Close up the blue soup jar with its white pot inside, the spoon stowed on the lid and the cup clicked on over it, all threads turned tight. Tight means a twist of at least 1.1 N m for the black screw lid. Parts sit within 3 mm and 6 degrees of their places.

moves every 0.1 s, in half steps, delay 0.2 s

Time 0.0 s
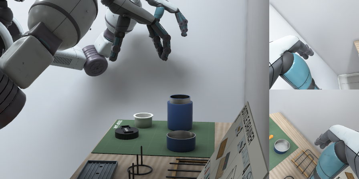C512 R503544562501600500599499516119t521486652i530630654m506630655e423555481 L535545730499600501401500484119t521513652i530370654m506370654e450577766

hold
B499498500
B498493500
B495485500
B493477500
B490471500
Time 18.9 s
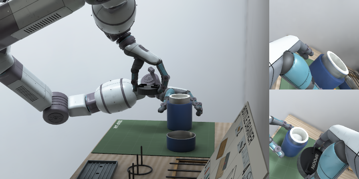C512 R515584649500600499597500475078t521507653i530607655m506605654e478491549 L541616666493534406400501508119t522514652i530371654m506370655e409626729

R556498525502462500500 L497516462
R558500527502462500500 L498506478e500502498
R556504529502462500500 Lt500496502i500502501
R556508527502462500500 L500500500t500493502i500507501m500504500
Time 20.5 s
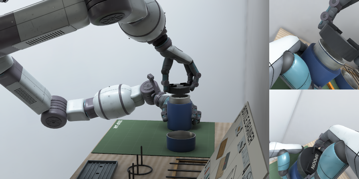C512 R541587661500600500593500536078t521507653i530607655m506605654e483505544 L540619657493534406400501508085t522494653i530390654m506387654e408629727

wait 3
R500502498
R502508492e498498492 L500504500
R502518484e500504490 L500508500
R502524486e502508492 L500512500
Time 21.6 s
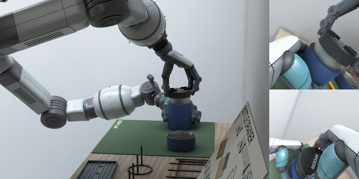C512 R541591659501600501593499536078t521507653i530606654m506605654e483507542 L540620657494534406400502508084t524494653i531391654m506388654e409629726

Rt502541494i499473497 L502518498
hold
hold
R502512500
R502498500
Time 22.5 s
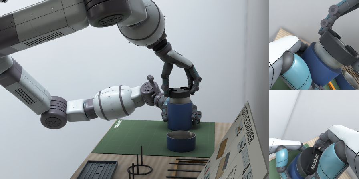C512 R541589659501600500593499536078t521507653i530606654m506605654e483505542 L541620658494534406400502508084t525494653i531391654m507388654e409629726

R504500500 L500516498
hold
R504502500
R504514502
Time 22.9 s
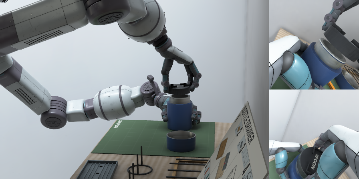C512 R541587659500600500593500536078t521507653i530606654m506605654e483505542 L541620658494534406400502508084t525494653i532391654m507388654e409629726

R506524502 L500518498
R506530502
R504528502
R502526500
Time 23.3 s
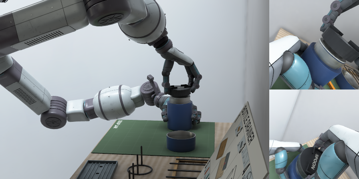C512 R542590659500600500593500536078t521507653i530606654m506605654e483507543 L541620658494534406400502508084t525494653i532391654m507388654e409629726

R504522500 L500520498t496460495
hold
R502506502 Lt499459495i498526498m499514499
hold
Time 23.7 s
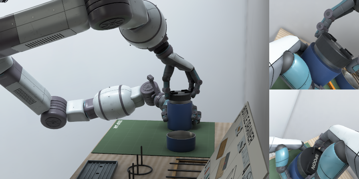C512 R542594659500600500593500536078t520507653i530606654m506605654e484509543 L541620658494534406400502508084t525494653i532391654m507388654e409629726

hold
R502506502500522500500t505541495e498488518
R502506500500548500500
R504506502500574500500
R504506502498592500500e500484598
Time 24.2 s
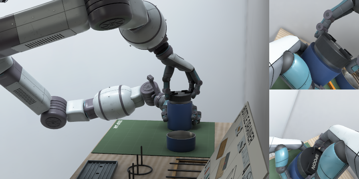C512 R542594659500600500595500531078t520507653i530606654m506605654e484508544 L540620657494534406400502508084t526494653i532391654m507388654e408629726

R504506502498604500500
R504506504498606498500
R504504504498606500500
R506504502496606500500
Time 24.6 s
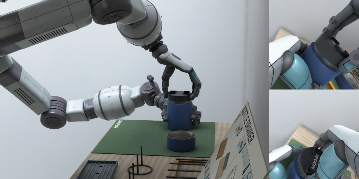C512 R542595659500600501596501472078t520507653i530606654m506605654e484505561 L540620658494534406400502508084t526494653i532391654m507388654e409629726

R506504504496606500500
R504502504498602500500e497560590
R504502504498592500500e503584570
R504502502498576500500e503584554 Le496506496
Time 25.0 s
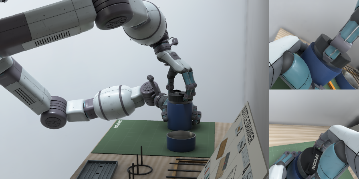C512 R542595659500600501544501410078t519507653i530606654m506605654e484515585 L541620658494534406400502508084t526494653i532391654m507388654e409629726

R504502502498546500500t508541495
R504502502500520500500
hold
hold
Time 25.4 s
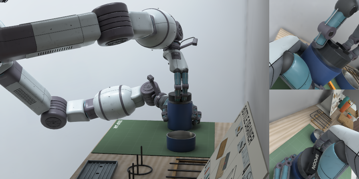C512 R542595659500600500501500400078t520507653i530607654m506605654e484526592 L541620658494534406400502508084t526494653i532391654m507388654e409629726

R504502500500500500500
hold
hold
hold
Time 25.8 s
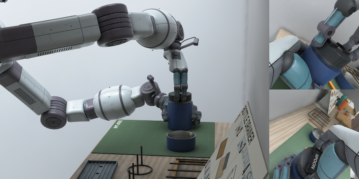C512 R541595659500600501500501400078t521507653i530607654m506605654e484526591 L541620658494534406400502508084t526494653i532391654m507388654e409629726

R506502502500498500500t504535496i499476498m500490498
R506502502498494500500t502515500i499490500m500496500e502510502
R506502502498492500500t500499500i501500500m501500500
R506504502500488500500i501500500m501501500
R506504502500470500500t500499500i501500500
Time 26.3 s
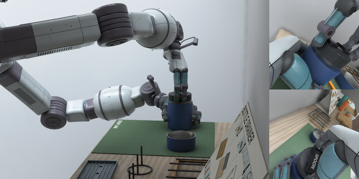C512 R541595659500600500502500400079t522507653i530607654m505605654e484526591 L541620658494534406400502508084t526494653i532391654m507388654e409629726

R506502502500448500500i500499500m500501500e500444470 Le496506498
R506502500500424500500t500498500i500501500m500502500e497422450
R502500500500406500500t500495500i500505500m500506500
R500502498500394502500t500493500i499508500m501509500e508460400
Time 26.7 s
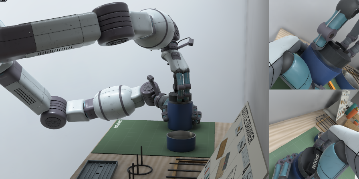C512 R542595659500600500523500403083t521505653i530609654m505608654e485522588 L541620658494534406400502507083t526494653i532391654m507388654e408629725

R502502498502390502500t500496500i499505500m500506500
R502502498502388502500t500499500m500502500
R502500500502388502500t500502500
R500502500504388502500i500499500
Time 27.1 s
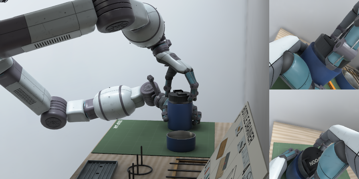C512 R542595659500600499586500450097t521499653i530616654m506616654e485511565 L541620658494534406400502508083t526494653i532391654m507388654e409629726

R502502500504392502500i500498500m500498500
R504502498504402502500t500504500i500494500m500495500
R504502498504418502500t500505500m500495500e497524428
R504500500504446502500t500505500i500494500m500495500
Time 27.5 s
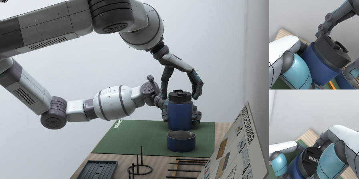C512 R542595659500600498597500525093t521501653i529614654m506615654e485514543 L541620658494534406400502508083t526493653i532391654m507388654e409629726

R504500500504472500500t500505500i500499500m500496500
R504502502504494502500i500497500m500499500
R504502500502508502500t500513501i500491501m500497500
R504502500500530500500t501523499i500483500m500493499
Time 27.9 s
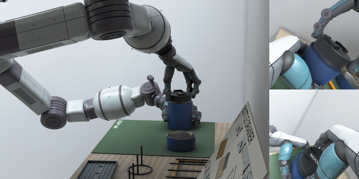C512 R542595659501600499583500556083t522506653i529610654m506609654e485516537 L541620658494534406400502508083t526493653i532391654m507388654e409629725

R504504500500554500500t501525499i500483500m500492499
R504504500500580500500t502525498i499482499m500492499
R504504502498598500500t502522498i499484499e501472590
R504504502498610498500t502520499i499486500m500494500
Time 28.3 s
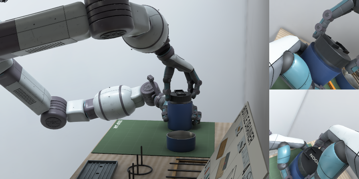C512 R542595659500600500592500539079t521508654i530608655m506608654e485515541 L541620658494534406400502508083t526493653i532391654m507388654e409629725

R504502502496614498500t501518500i499488500m500495500
R504502500496616500500t502514500i499490500m500497500
R504502500496616500500t502512500i499492500m501498500
R504502500498616500500
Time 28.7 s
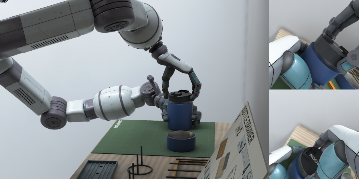C512 R542595659500600501590500457079t521507653i530608655m505607654e486513566 L541620658494534406400502508083t526493653i532391654m507388654e409629726

R504502502498614500500
R504500502498602500500t502513500e493558592
R502500502496586502500
R502500502498554502500
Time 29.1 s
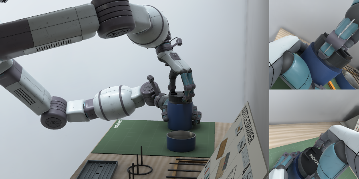C512 R542595659501600501532501405080t520507653i530608655m506607655e485522586 L541620658494534406400502508083t526493653i532391654m507388654e409630726

Rt504514500i499491500m500496500
R502500500500504500500
hold
hold
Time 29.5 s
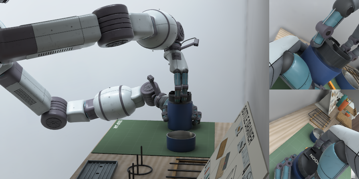C512 R542595659500600500500500400080t520507653i530608655m506608655e484526592 L541620658494534406400502508083t526494653i532391654m507388654e409630726

R504500502500496500500t502511500i500492500m500497499
R504500502500490500500t501504500i500497500m500499500e502502492
R504500500500470500500t500499500i500501500m501500500e508496478
R504500500500448500500m500501500e501458466 Le496504498
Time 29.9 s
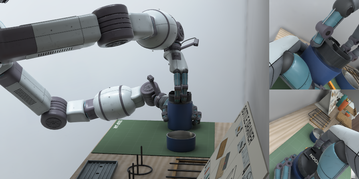C512 R542595659500600500502500400080t522507653i530608655m505608655e484526591 L541620658494534406400502508083t526493653i532391654m507388654e409629725

R504502500500420500500t500499500e499426444
R502500500500400502500t499499500i500501500m500501500
R500504498500390502500t499498500i500503500m500503500e510464394
R500502498500388502500t499495500i500505500m501507500
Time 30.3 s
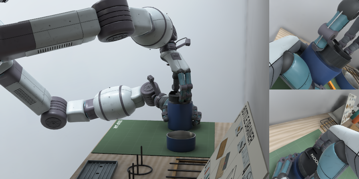C512 R542595659501600500543500410084t522505653i530610655m505609655e485516581 L541621657493534406400502508083t527493653i532391654m507388654e409630725

R502504498502388502500m500506500
R500502500502388502500
R500502500504388502500
R500502500504390502500t500502500i500499500m500498500
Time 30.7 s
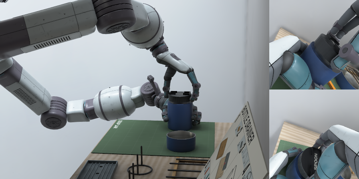C512 R542595659500600499591500458093t521501653i530614655m506615655e486513564 L541621657493534406400502508083t527493653i532391654m507388654e409629725

R502502500504400502500t500505500i500496500m500495500e496522406
R502502500504416500500
R504502500504444500500t500505500i500496500m500495500
R504504500504472502500t500505500i500496500m500496500
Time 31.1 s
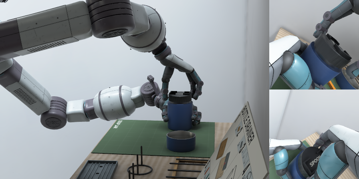C512 R542595659500600498592500539089t521503653i530612655m505612655e485515540 L541621657493534406400502508083t527493653i532391654m507388654e408629725

R502502502502494502500i500498500m500499500
R502502500502508502500t501519500i500489500m500495499
R502502500500530500500t502532497i500480499m500490498
R504502500500554500500t502533497i500479499
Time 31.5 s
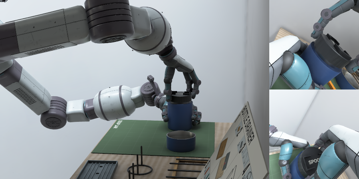C512 R542595659500600500584500555082t521506653i530609655m505609655e485517537 L541621657493534406400502508083t527493653i532391654m507388654e409629725

R504502502500580500500t502530497m500489499e503474568
R504502502500598500500t501523498i499484499m500492499
R504502502498608498500t501517499i499489500m500494500
R504502502496614498500t501514500i499491500m500496500
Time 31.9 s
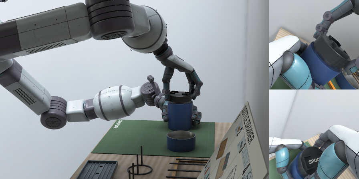C512 R542595659499600501597500524079t521508653i530608655m505608654e486515544 L541621657493534406400502508083t527493653i532391654m507388654e409629725

R504500502496616500500t502512500i499493500e498506628
R504500502496616500500t502510500i500495500m500498500
R504500500496616500500t502510500
R504500500496614500500
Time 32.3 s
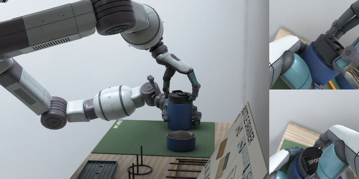C512 R542596659500600502586501448080t521507653i530608655m505607654e486514565 L541621657493534406400502508083t527493653i532391654m507388654e409630725

R504500502498602500500e491560592 Le492504498
R502500502498586500500
R502500500498554500500
R502498502498524500500
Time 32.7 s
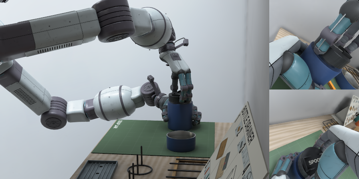C512 R542596659500600501517501401081t520507653i530609655m505608655e485526589 L541621657493534406400502508083t527493653i532391654m507388654e409629725

hold
hold
R502500500500496500500t503508500i499495500
R502500500500488500500t501503500i500498500m500499500
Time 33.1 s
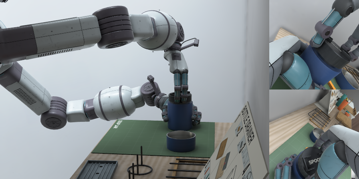C512 R542596659500600500500500400081t520507653i530609655m505608655e484527592 L541621657493534406400502508083t527493653i532391654m507388654e409629725

R502498500500470502500t499500500i501500500m500501500
R504498500500448502500t499499500i501501500e501456468 Le498504498
R504500500500420500500t499499500m500501500e501430448
R500502500500400500500t499499500i500501500m500501500
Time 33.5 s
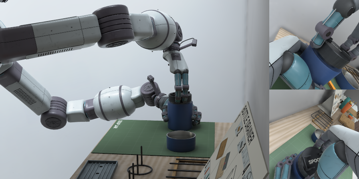C512 R542596659500600500514500401083t521506653i530610655m505609655e485523588 L541621657493534406400502508083t527493653i532391654m507388654e409629725

R500504498500390500500t499497500i500503500m500503500e510462398
R502504498502388502500t500494500i500505500m500506500
R502506498502388502500
R500502500502388502500t501498500i499502500m501503500
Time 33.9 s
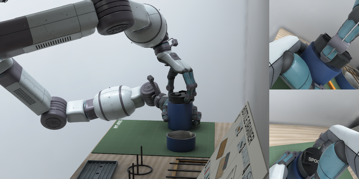C512 R542595659500600499568499427086t520504653i530611655m505610655e485514575 L541621657493534406400502508083t527493653i531391654m507388654e409630725

R498502500502388502500
R500502500504390502500t501503500i499498500m501498500
R502504500504400502500t500506500i500495500m500495500
R504504500504418502500t500506500i500495500e497526430
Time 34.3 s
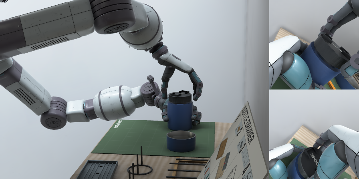C512 R542595659500600498600500507094t521501653i530615655m506615655e486514547 L541621657494534406400502508083t527493653i532391654m507388654e409630725

R502504502504446502500t500506500i500495500m500495500
R502502502504472502500m500499499
Rt501516500i500490500m500495499
R504502500502508500500t501528498i500482499m500492499
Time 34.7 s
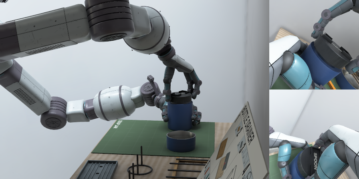C512 R542595659501600499584500555083t522506653i530610654m506610655e485517537 L541621657494534406400502508083t527493653i532391654m507388654e409630725

R504502500500530500500t500528498i500482500
R504502500500554500500t500525499i500484500m500492500
R504504500500580500500t500518499i499488500m500494500e503474566
R504504500500598500500t500513500i499491500m500496500
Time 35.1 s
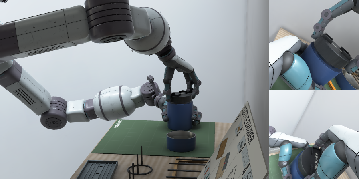C512 R542595659500600500587500549079t522508653i530608654m506608654e485517538 L541621657493534406400502508083t527493653i531391654m507388654e409630725

R504504500498608500500t500510500i499493500m500497500
R504502500496614500500t500509500i499494500m500498500
R504502500496616500500i499495500e498506626
R504502502496616500500i499494500
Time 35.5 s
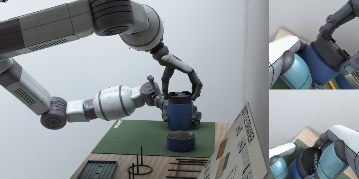C512 R542596659500600502597501477080t521507653i530608655m506608654e486514559 L541621657493534406400502508083t527493653i532391654m507388654e409630725

R504502502496614500500t501511500
R502502502496612500500
R502500502498602500500e493562588 Le494504498
R502500502498586500500
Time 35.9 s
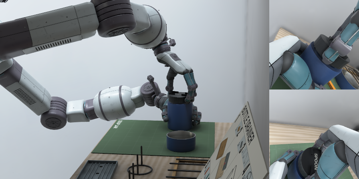C512 R542596659500600501550501413080t520507653i530608655m506608654e485520582 L541621657493534406400502508083t527493653i532391654m507388654e409630725

R502502500498554502500t502511500m500497500
hold
R502500502500504500500
hold
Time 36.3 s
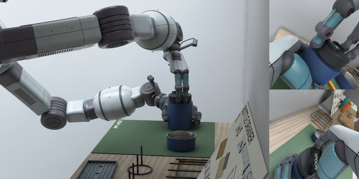C512 R542596659500600500502500400080t520508653i530608655m506608655e484528591 L541621657493534406400502508083t527493653i532391654m507388654e409630725

hold
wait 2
Rt503510500i499493500
hold
hold
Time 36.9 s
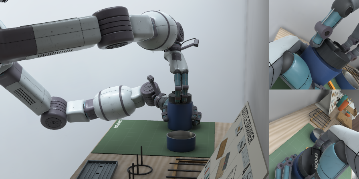C512 R542596659500600500501500400080t520508653i530609655m506609655e484528592 L541621657493534406400502508083t527493653i532391654m507388654e409630725

R504502502500496500500t501505500i500496500m500498500
R504502502500490500500t500501500i500499500m500499500
R502502502500472500500t499499500i501500500m500501500
R504500502500448500500i500501500e501456466 Le498504498
